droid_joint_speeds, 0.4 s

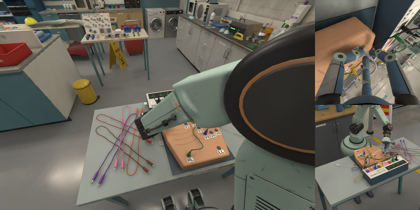R joints -30 9 130 -83 52 131, 427 43 91, 57 -52 -64, 55 -33 76, 10, tips 0 -18 146, 12 6 147, -8 0 144. Torso joints 186. Base. Head -13 46. Camera 56 192 587, 68 -16 -72, -22 -97 0

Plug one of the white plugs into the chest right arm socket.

[0.01, -0.01, -0.01, 0.03, -0.02, -0.03, 1.00, 0.000, 0.000, 0.000, 0.033, 0.014, 0.022, -0.030, 0.001, 0.016, 0.000, 0.000, 0.000, 0.000, 0.00, 0.00]
